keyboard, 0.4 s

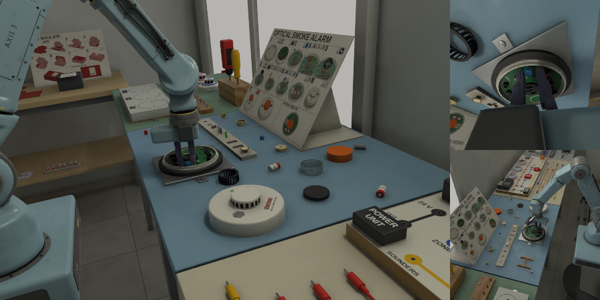R -114 345 803, 0 100 0, -100 0 -8, 17. Base. Camera 384, -4 38 92, 100 9 0

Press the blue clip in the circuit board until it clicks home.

> a6 r7 s3 e1
